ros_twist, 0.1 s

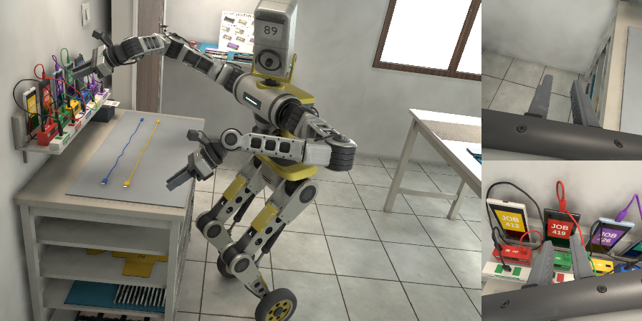R 673 -219 350, 77 -41 -50, -29 -91 31, 22. L 534 281 183, 73 -21 -64, -40 -90 -16, 26. Base. Camera 961 1220 792, -51 -74 -45, -85 51 13

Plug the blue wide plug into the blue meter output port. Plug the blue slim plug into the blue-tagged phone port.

right_twist: {linear: {x: -0.119, y: 0.044, z: -0.007}, angular: {x: -0.45, y: 0.39, z: 0.41}}
right_gripper: {position: 0.022}
left_twist: {linear: {x: -0.008, y: 0.020, z: -0.042}, angular: {x: 0.33, y: 0.27, z: -0.31}}
left_gripper: {position: 0.026}
cmd_vel: {linear: {x: 0.000, y: 0.000}, angular: {z: 0.00}}
